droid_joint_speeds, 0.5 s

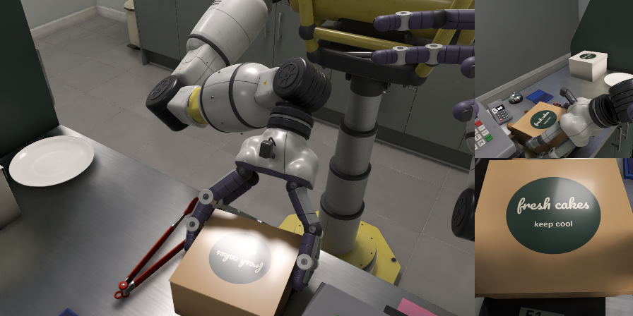R joints 61 10 -58 104 17 -97 147, 845 8 68, 77 7 -64, 9 -100 0, 173, tips 29 -100 235, 29 98 235, -29 98 235, -29 -98 235. L joints 45 4 11 137 61 -99 80, 636 185 402, 64 -77 -7, -77 -63 -15, 202, tips 29 117 235, 29 -117 234, -29 -117 234, -29 117 234. Torso joints 585. Camera 1282 227 687, -68 -38 -63, -48 88 0

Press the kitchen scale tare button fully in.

[-0.03, 0.02, 0.00, 0.32, 0.02, -0.30, 0.10, 0.07, 0.000, -0.011, 0.000, 0.000, 0.011, 0.000, 0.000, 0.011, 0.000, 0.000, -0.012, 0.000, 0.00, 0.00, 0.00, 0.00, 0.00, 0.00, 0.00, 0.00, 0.000, 0.000, 0.000, 0.000, 0.000, 0.000, 0.000, 0.000, 0.000, 0.000, 0.000, 0.000, 0.000]
